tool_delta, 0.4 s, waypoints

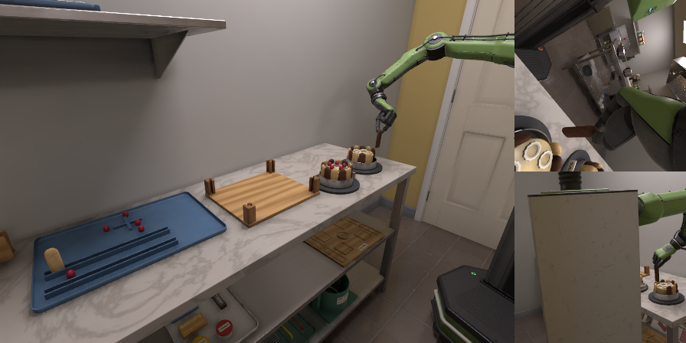R 545 303 1154, -43 83 -37, 59 -5 -81, 0, tips 15 35 124, 17 56 126, 7 45 63, -10 43 55. Base. Camera 1323, -1 39 92, 100 3 0

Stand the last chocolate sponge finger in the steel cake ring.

R531497545500500500500t502511497i501490496m500500500r500500500 B500500500
